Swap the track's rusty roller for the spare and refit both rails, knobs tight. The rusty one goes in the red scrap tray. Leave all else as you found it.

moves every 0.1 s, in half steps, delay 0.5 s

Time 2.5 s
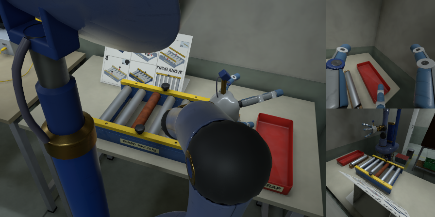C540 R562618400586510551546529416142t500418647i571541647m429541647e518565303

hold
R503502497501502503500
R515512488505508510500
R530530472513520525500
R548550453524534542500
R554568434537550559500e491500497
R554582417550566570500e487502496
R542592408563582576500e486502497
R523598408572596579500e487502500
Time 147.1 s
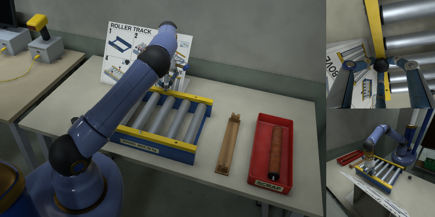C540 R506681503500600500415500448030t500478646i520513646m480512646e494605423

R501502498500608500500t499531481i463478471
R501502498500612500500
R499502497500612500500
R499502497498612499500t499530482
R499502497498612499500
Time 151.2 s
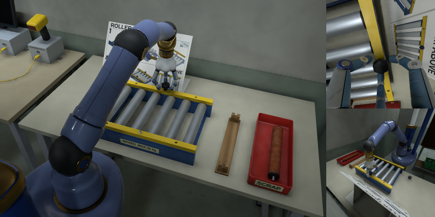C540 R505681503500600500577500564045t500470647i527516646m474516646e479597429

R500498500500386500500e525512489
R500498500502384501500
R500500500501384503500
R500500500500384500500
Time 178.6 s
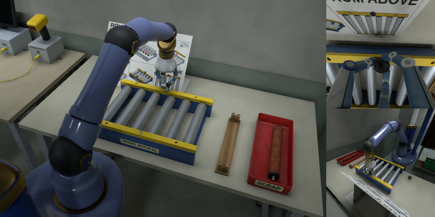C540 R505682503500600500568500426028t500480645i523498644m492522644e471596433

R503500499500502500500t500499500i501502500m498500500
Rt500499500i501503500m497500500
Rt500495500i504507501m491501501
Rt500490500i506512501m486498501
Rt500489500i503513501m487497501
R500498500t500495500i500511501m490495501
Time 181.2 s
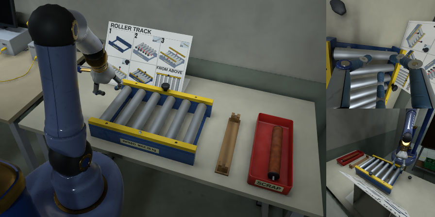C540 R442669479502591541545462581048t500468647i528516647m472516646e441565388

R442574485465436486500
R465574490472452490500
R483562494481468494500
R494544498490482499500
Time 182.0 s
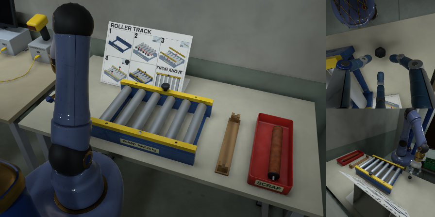C540 R412691468500600502447498585048t500468647i528516647m472516646e446575416

hold
R500512500
R502526501
R502536501
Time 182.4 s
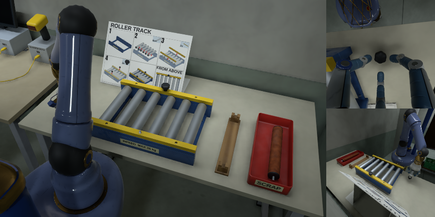C540 R411694468500600500443500582048t500468647i528516647m472516646e446577420

R501538498t500503500i498499500m502499500
R499532497t500506500i496498500m504498500
R500522500
R502510501t500506500i496497500m504498500
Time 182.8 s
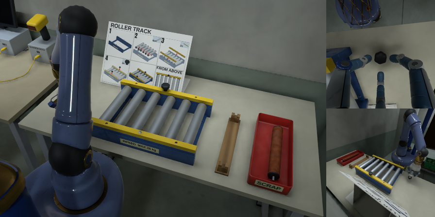C540 R411696468500600500444500583048t500468647i528516647m472516646e446578421

Rt500505500i496497500m504498500
Rt500505500i496497500m504498500
R498500499t500506500i495498500m504498500
Rt500501500i499500500m504497501
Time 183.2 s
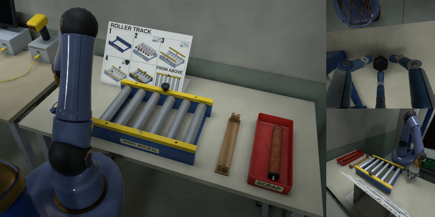C540 R412703468500600500444500583041t500473647i525515647m475515646e445581425

R500500500t500504498i496497498m503498498
R500496500t500507496i491494495m509495495
R500478500502498501500t500511495i487492494m512493494
R503454499506494502500t500508497i490494496m509495496
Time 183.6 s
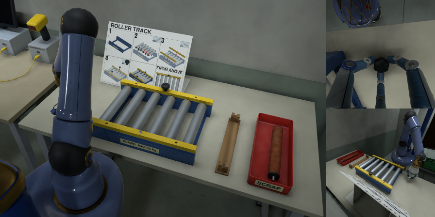C540 R412704468500600500444500583033t500477647i522513647m479513647e445581426

R510422495516484503500
R518400489525474506500
R537396479532466505500t500509497i489493496m510494496
R555404470534460499500t500510496i488492495m511493495
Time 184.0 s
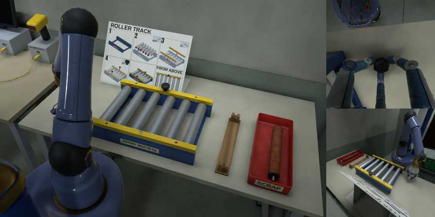C540 R411702468500600500443500582031t500478646i521512646m480512646e445580424

R572426463529458491500t500511495i486492493m513492494
R583446461525456483500e399488362
R590460459518454479500
R598468453509452473500i487492494
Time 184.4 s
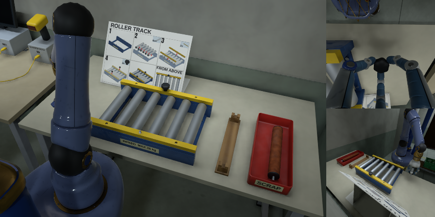C540 R415683467495599517431485570030t500478647i521512646m480512646e446569402

R605482451500452470500
R605492451494450468500
R607498452484450471500
R608500450477450473500
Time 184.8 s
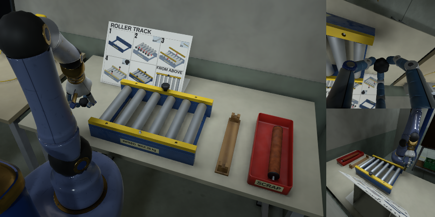C540 R434670458498594534409484538030t500479646i521512646m479512646e429564372

R606500454468450481500
R604500455463450490500
R596504461463456498500
R579508467467464504500
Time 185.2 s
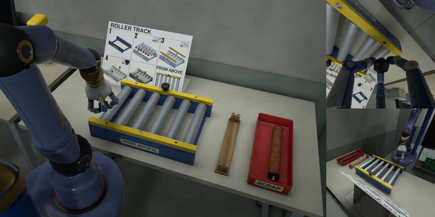C540 R453668449504595531400502507030t500479646i521512646m479512646e428565365

R552514477477474505500
R529518489488486504500
R512514496493494502500
hold
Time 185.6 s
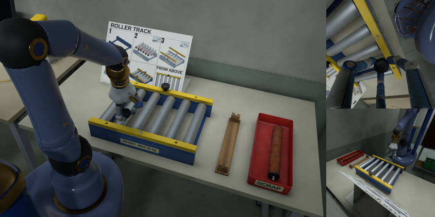C540 R476669438503600508405506468030t500479646i521512646m479512646e436564373

R500502500
hold
hold
hold
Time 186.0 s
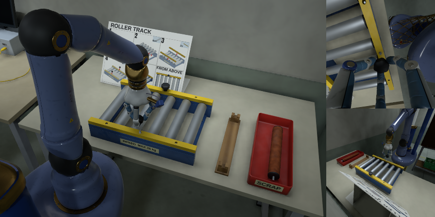C540 R481671436500600500409500459030t500479646i521512646m479512646e443564380

R502514501i488491494m514493494
R504530501
R504538501
R502538501
R498530499
